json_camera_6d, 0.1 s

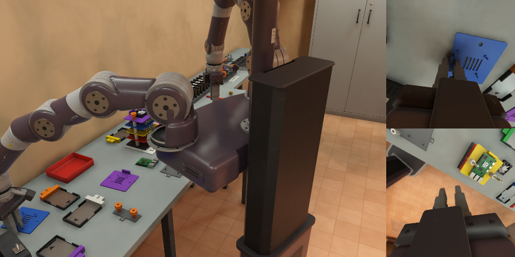R 92 -130 1376, 4 88 47, -21 -45 87, 21. L -563 312 1023, 4 88 47, 27 -46 85, 14. Base. Camera 1604, -4 -88 -47
{"right": {"position": [0.092, -0.130, 1.376], "rotation": [-0.977, 0.131, -0.171, -0.212, -0.454, 0.865], "gripper": 0.021}, "left": {"position": [-0.563, 0.312, 1.023], "rotation": [-0.962, -0.092, 0.257, 0.270, -0.460, 0.846], "gripper": 0.014}, "base": [0.000, 0.000, 0.000]}

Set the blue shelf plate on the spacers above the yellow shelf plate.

{"right": {"position": [0.092, -0.130, 1.376], "rotation": [-0.977, 0.130, -0.171, -0.212, -0.453, 0.866], "gripper": 0.021}, "left": {"position": [-0.563, 0.312, 1.023], "rotation": [-0.962, -0.092, 0.257, 0.270, -0.460, 0.846], "gripper": 0.014}, "base": [0.000, 0.000, 0.000]}
